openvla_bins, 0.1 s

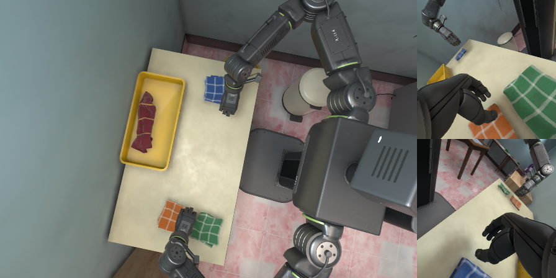R 92 -133 913, 2 -3 100, -18 98 3, 27, tips 13 19 105, 17 59 105, 3 59 105, -10 59 102, -23 62 92. L -72 314 900, -4 17 98, -36 92 -17, 27, tips 12 -19 105, 17 -59 105, 3 -59 105, -10 -60 102, -23 -62 92. Base. Camera 995, 0 -8 -100

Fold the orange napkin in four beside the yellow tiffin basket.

126 127 129 128 129 128 87 128 128 128 128 128 128 128 128 128 128 128 128 128 128 128 126 127 129 128 129 128 86 128 128 128 128 128 128 128 128 128 128 128 128 128 128 128 142 123 128
